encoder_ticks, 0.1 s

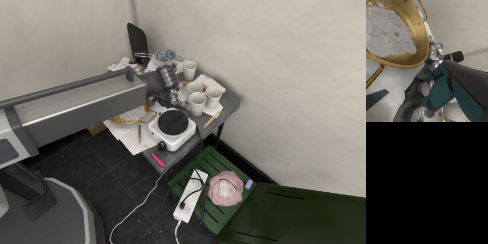R joints -86 81 265 42 -67 -114, -13 802 19, 1 39 -92, -100 1 -1, 15, tips 15 22 122, 15 70 123, 6 34 83, -9 31 75, -17 32 66. Torso joints 328. Camera 486 415 612, -43 45 -78, 70 71 2
1066,2969,265,2527,1288,756,15,15,22,122,15,70,123,6,34,83,-9,31,75,-17,32,66,328

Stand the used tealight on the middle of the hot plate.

1067,2985,262,2522,1276,767,1,16,31,120,16,62,122,6,33,80,-9,30,72,-16,31,62,328
